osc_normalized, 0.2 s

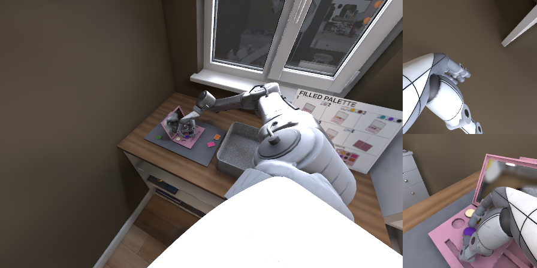R 545 -365 827, -45 42 -79, 68 74 0, 9, tips 17 33 122, 19 68 124, 7 48 72, -11 45 64. L 451 425 1299, 89 -39 -23, -35 -92 18, 104, tips 9 10 133, 25 -112 135, 6 -113 135, -11 -113 131. Base. Head -44 48. Camera 110 -55 1450, 48 -46 -75, -69 -72 0

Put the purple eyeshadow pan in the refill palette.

[0.000, 0.000, 0.000, 0.000, 0.000, 0.000, 0.90, 0.000, 0.000, 0.000, 0.000, 0.000, 0.000, 0.000, 0.000, 0.000, 0.000, 0.000, 0.000, 0.000, 0.000, 0.000, 0.000, 0.000, 0.000, -1.00, 0.000, 0.000, 0.000, 0.000, 0.000, 0.000, 0.000, 0.000, 0.000, 0.000, 0.000, 0.000, 0.000, 0.000, 0.000, 0.000, 0.000]
